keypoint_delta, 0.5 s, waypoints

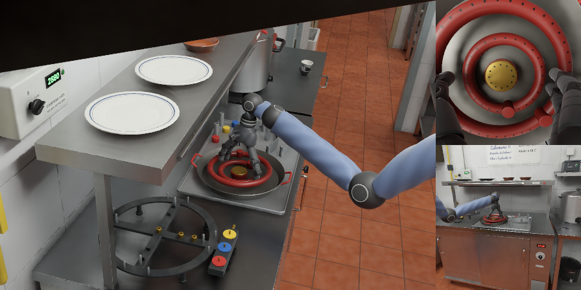R 134 1026 1566, -12 99 -8, -63 -1 77, 152, tips 0 -103 167, 15 84 179, -15 84 179. Base. Camera 1070, 3 51 86, 100 -5 0

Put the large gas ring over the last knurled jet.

R483435474498498497502502500t500479486i500511498m500521491 B500500500
